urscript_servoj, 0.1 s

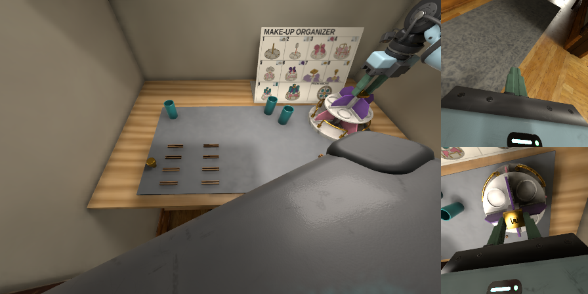R joints 140 91 -103 80 -92 99 9, 380 -675 970, 1 0 -100, -36 -93 0, 37. L joints 30 19 -114 39 -85 45 -155, -161 268 388, -82 0 -57, 0 100 0, 0. Torso joints 397. Base. Head -25 56. Camera 182 -30 1289, 51 -24 -83, -42 -91 0
servoj([2.4435, 1.5965, -1.7977, 1.3981, -1.6078, 1.7230, 0.1631]) # right
rq_move(169) # right
servoj([0.5207, 0.3247, -1.9855, 0.6804, -1.4819, 0.7837, -2.7077]) # left
rq_move(255) # left
set_torso([0.397])
set_base([0.000, 0.000, 0.0000])
set_head([-0.4366, 0.9766])

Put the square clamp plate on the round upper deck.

servoj([2.4408, 1.5913, -1.7996, 1.3907, -1.6042, 1.7266, 0.1612]) # right
rq_move(144) # right
rq_move(254) # left
